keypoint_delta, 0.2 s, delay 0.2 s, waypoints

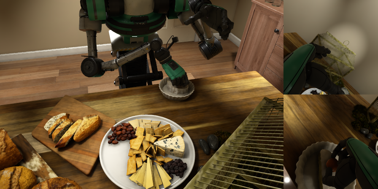R 175 608 827, 16 98 14, 67 0 -74, 15, tips 17 26 106, 17 66 108, 6 45 64, -10 42 57, -22 41 52. L 192 247 638, -55 13 -82, -82 7 56, 96, tips 15 12 123, 21 -106 124, 4 -106 125, -13 -107 122, -28 -104 102. Camera 653, 0 63 78, 100 0 0

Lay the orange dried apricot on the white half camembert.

R500507500503500496497500503t500501499i501496498m500500500r501499501l501499501 L500500500
